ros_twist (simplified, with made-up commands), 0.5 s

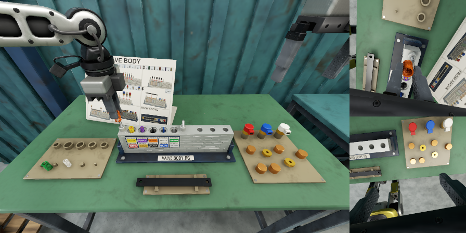R 350 -307 333, 0 0 -100, 0 -100 0, 110. L 458 119 196, 0 0 -100, 99 -13 0, 18. Base. Head -8 40. Camera 124 -11 440, 76 -10 -64, -13 -99 0

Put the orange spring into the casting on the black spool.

right_twist: {linear: {x: 0.000, y: 0.000, z: 0.000}, angular: {x: 0.00, y: 0.00, z: 0.00}}
right_gripper: {position: 0.110}
left_twist: {linear: {x: -0.004, y: -0.162, z: -0.054}, angular: {x: 0.00, y: 0.00, z: 0.00}}
left_gripper: {position: 0.000}
cmd_vel: {linear: {x: 0.000, y: 0.000}, angular: {z: 0.000}}
head: {pan: 0.00, tilt: 0.00}
